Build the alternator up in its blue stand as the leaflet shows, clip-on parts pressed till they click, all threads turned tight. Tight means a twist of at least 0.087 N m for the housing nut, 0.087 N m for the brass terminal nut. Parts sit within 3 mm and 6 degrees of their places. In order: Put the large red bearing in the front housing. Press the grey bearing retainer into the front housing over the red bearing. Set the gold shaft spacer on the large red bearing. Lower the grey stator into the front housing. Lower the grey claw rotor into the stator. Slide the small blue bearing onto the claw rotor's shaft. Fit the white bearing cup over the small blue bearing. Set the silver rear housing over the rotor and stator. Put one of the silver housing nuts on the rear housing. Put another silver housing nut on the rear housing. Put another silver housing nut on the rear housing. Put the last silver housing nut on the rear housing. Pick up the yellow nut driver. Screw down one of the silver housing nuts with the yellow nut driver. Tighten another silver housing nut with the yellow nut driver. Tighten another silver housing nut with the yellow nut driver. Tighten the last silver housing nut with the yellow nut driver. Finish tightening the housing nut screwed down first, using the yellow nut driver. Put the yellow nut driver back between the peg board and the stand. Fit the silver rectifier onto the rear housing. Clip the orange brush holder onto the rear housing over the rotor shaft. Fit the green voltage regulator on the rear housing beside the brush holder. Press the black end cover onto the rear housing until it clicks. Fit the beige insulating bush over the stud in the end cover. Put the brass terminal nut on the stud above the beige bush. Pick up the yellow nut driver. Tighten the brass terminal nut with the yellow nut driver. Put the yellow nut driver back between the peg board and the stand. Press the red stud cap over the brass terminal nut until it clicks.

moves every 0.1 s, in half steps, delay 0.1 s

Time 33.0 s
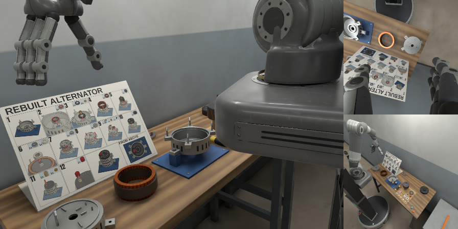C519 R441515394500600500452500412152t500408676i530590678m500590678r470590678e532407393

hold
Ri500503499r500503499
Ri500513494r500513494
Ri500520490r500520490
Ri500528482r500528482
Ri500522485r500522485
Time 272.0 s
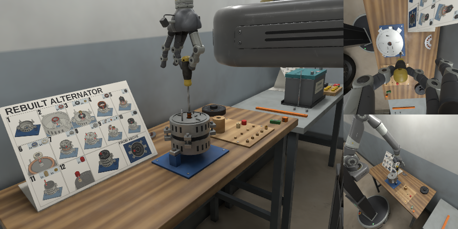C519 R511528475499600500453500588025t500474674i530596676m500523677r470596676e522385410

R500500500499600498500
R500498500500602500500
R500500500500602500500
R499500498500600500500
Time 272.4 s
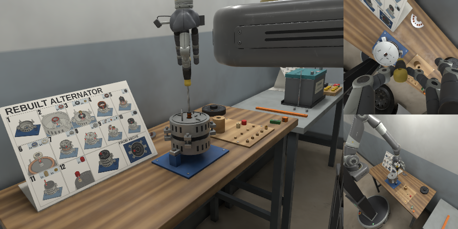C519 R511528475500600500521500598025t500474674i530595676m500523677r470596676e516386407

R499498498500600500500
R500500500500602500500
R500500500500602500500
R500500500500600500500e450528481
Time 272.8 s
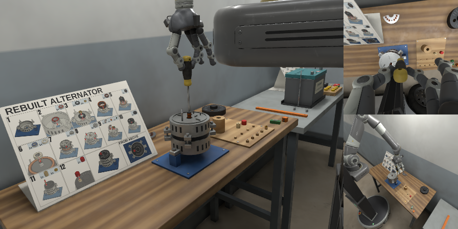C519 R511528475500600500585500553025t500474674i530595676m500523677r470596676e507390404

R500500500500600500500
R498500501500600500500
R500500500500602500500
R500500500500602500500
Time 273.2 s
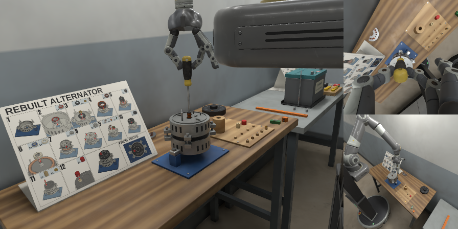C519 R511528475500600500597500477025t500474674i530595676m500523677r470596676e495397400

R500500500500600500500
R500498500500598500500
R500498500500586500500
R500500500502566499500
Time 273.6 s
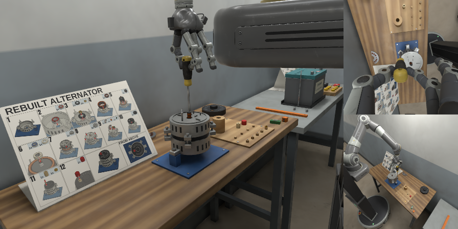C519 R511528475500600499545499410025t500474674i530595676m500523677r470596676e482409395

R502500499502538499500
hold
hold
hold
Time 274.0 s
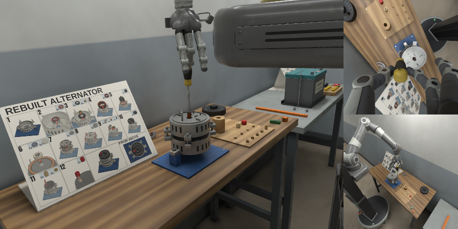C519 R511528475500600500522500402025t500474674i530595676m500523677r470596676e480411394

R500500500500514500500
R500500500500528500500
R498500501501520502500
hold
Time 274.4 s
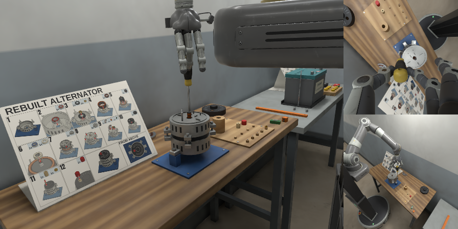C519 R511528475500600500511500401025t500474674i530595676m500523677r470596676e478413394

R503498501500502500500
hold
R500500500
Rt500524490m500463482r500499500
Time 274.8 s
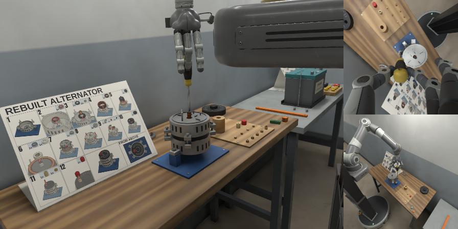C519 R511528475500600500508500400025t500474674i530595676m500523677r470596676e478413394

R500500500502498499500t500508498m500486496
Rt500499500m500501500r500501500
R500498500500496500500t500498500m500502500r500501500
R500498500500490500500t500497500m500503500
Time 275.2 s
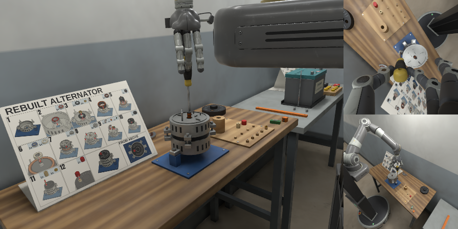C519 R511528475500600500510500400030t500472675i530595676m500525678r470596676e478413394

R502500499500466500500t500496500m500503500
R502500499500440500500t500494500i500514493m500506500r500514492
R500500500500416500500t500496500i500520489r500517490
R500500500500400500500t500497501i500520488r500516490
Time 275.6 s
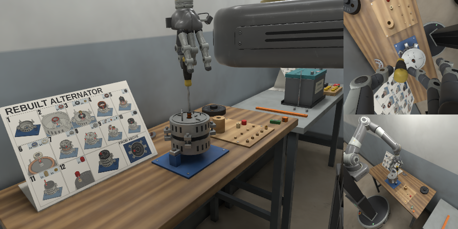C519 R511528475500600500542500409038t500468675i530602673m500529678r470602673e481409395

R500498500500396500500i500516489r500516489
R499498498500394500500i500511491r500513490
R500500500500394500500
R500500500500394500500i500504496r500504496
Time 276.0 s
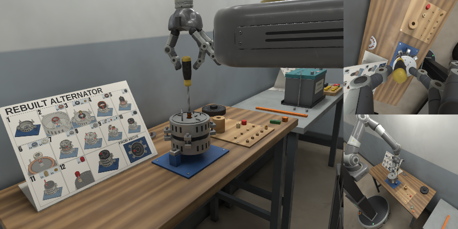C519 R512528475501600500598500480043t500466676i530622659m500532678r470621660e495396400

R500498500498394501500r500505496
R500498500498396501500
R500500500501396502500r500504496
R499500498501394502500r500501499
